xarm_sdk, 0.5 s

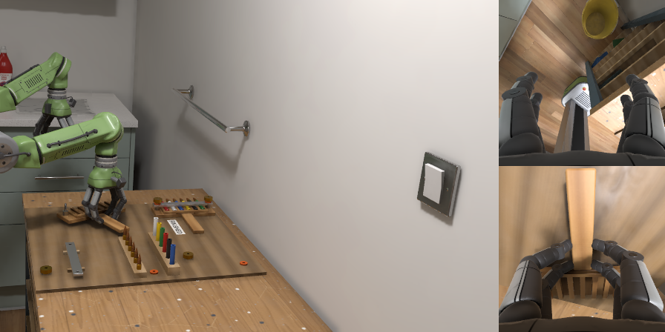R 510 -33 34, 0 0 -100, -91 -41 0, 25, tips 18 -20 145, 18 21 146, -18 21 146, -18 -20 145. L 422 440 125, 0 0 -100, 68 -73 0, 126, tips 18 74 147, 18 -74 147, -18 -74 147, -18 74 147. Base. Camera 226 -1740 701, 37 89 -27, 93 -36 9
right.set_servo_cartesian([510.4, -32.8, 34.0, -179.9, -0.1, -65.9])
right.set_gripper_position(169)
right.move_thumb(18.5, -19.9, 145.5)
right.move_index(18.4, 21.2, 145.5)
right.move_middle(-18.4, 20.9, 145.6)
right.move_ring(-18.4, -20.3, 145.3)
left.set_servo_cartesian([421.8, 440.3, 125.0, 180.0, 0.1, 43.1])
left.set_gripper_position(850)
left.move_thumb(18.4, 74.0, 146.6)
left.move_index(18.4, -74.1, 146.5)
left.move_middle(-18.4, -74.1, 146.5)
left.move_ring(-18.4, 74.1, 146.5)
base.move(0.0, 0.0, 0.0)

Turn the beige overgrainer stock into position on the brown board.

right.set_servo_cartesian([510.6, -33.0, 24.9, -180.0, -0.1, -65.4])
right.set_gripper_position(69)
right.move_thumb(18.5, -20.9, 145.5)
right.move_index(18.4, 20.2, 145.5)
right.move_middle(-18.4, 19.9, 145.6)
right.move_ring(-18.4, -19.3, 145.3)
left.set_servo_cartesian([421.9, 440.4, 124.9, 180.0, 0.0, 43.1])
base.move(0.1, -0.1, 0.0)
